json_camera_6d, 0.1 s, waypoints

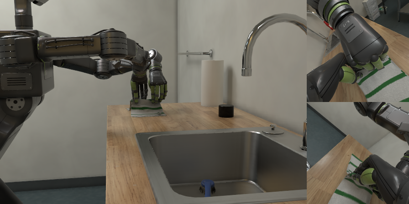R -79 -7 1437, 2 99 15, -14 -15 98, 0, tips 14 38 125, 21 51 126, 4 51 126, -13 48 122, -28 48 109. L 4 -8 1451, 1 99 15, -14 -15 98, 0, tips 16 -38 125, 22 -52 126, 6 -51 126, -12 -47 121, -28 -49 109. Camera 1174, -1 -99 -15
{"right": {"position": [-0.079, -0.007, 1.437], "rotation": [-0.989, 0.044, -0.138, -0.143, -0.149, 0.978], "gripper": 0.000, "thumb": [0.014, 0.038, 0.125], "index": [0.021, 0.051, 0.126], "middle": [0.004, 0.051, 0.126], "ring": [-0.013, 0.048, 0.122], "little": [-0.028, 0.048, 0.109]}, "left": {"position": [0.004, -0.008, 1.451], "rotation": [-0.990, 0.031, -0.140, -0.143, -0.146, 0.979], "gripper": 0.000, "thumb": [0.016, -0.038, 0.125], "index": [0.022, -0.052, 0.126], "middle": [0.006, -0.051, 0.126], "ring": [-0.012, -0.047, 0.121], "little": [-0.028, -0.049, 0.109]}}

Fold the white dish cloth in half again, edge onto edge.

{"right": {"position": [-0.081, -0.010, 1.436], "rotation": [-0.990, 0.041, -0.138, -0.142, -0.148, 0.979], "gripper": 0.000, "thumb": [0.021, 0.084, 0.098], "index": [0.018, 0.024, 0.112], "middle": [0.005, 0.036, 0.118], "ring": [-0.013, 0.048, 0.122], "little": [-0.028, 0.049, 0.109]}, "left": {"position": [0.005, -0.012, 1.450], "rotation": [-0.990, 0.031, -0.139, -0.142, -0.146, 0.979], "gripper": 0.000, "thumb": [0.022, -0.083, 0.097], "index": [0.018, -0.026, 0.112], "middle": [0.005, -0.037, 0.118], "ring": [-0.012, -0.048, 0.122], "little": [-0.028, -0.050, 0.109]}}
